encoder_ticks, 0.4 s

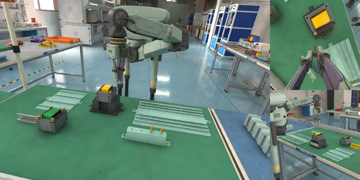R joints -57 111 70 106 65 102 63, 663 -4 211, 1 1 -100, -88 47 0, 10. Torso joints 612. Base. Camera 1325 186 466, -90 -14 -42, -18 98 6
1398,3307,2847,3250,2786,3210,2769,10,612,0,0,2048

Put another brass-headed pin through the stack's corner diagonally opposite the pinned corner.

1439,3352,2799,3364,2699,3174,2586,7,612,0,0,2048
